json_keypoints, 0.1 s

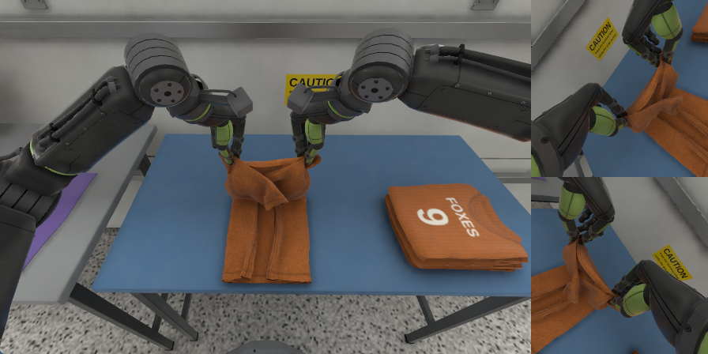R 465 -77 950, -8 0 -100, 89 46 -7, 1, tips 15 31 123, 22 48 125, 4 47 126, -12 47 121, -28 49 109. L 464 67 949, -7 -1 -100, -89 45 6, 1, tips 15 -35 125, 21 -50 125, 8 -51 126, -12 -47 121, -28 -49 109. Base. Head 0 47. Camera 102 0 1272, 68 0 -73, 0 -100 0
{"right": {"points": [475.2, -76.7, 1070.0, 456.2, -81.6, 951.2, 474.7, -72.0, 949.6], "thumb": [15.4, 31.5, 123.4], "index": [21.5, 47.6, 124.8], "middle": [4.1, 47.2, 125.9], "ring": [-12.3, 46.8, 121.4], "little": [-27.8, 48.7, 109.0]}, "left": {"points": [472.1, 67.7, 1068.2, 454.6, 71.4, 949.1, 473.1, 62.2, 947.9], "thumb": [15.5, -34.9, 124.7], "index": [20.8, -49.8, 125.5], "middle": [7.7, -51.4, 125.7], "ring": [-12.1, -47.3, 121.3], "little": [-27.9, -48.7, 109.3]}, "base": [0.0, 0.0, 0.000], "head": [0.002, 0.819]}

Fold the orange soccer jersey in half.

{"right": {"points": [450.4, -74.9, 1059.0, 429.7, -80.7, 940.5, 447.4, -71.6, 938.6], "thumb": [20.1, 67.4, 106.6], "index": [17.8, 26.3, 113.6], "middle": [5.2, 35.5, 119.1], "ring": [-12.3, 46.7, 121.4], "little": [-27.5, 49.0, 108.7]}, "left": {"points": [445.7, 66.9, 1057.8, 424.9, 72.7, 939.4, 442.6, 63.6, 937.5], "thumb": [20.5, -75.1, 103.7], "index": [18.3, -28.3, 114.3], "middle": [5.2, -39.3, 119.3], "ring": [-12.1, -47.1, 121.3], "little": [-27.8, -48.7, 109.3]}, "base": [-0.1, 0.0, 0.000], "head": [0.000, 0.820]}
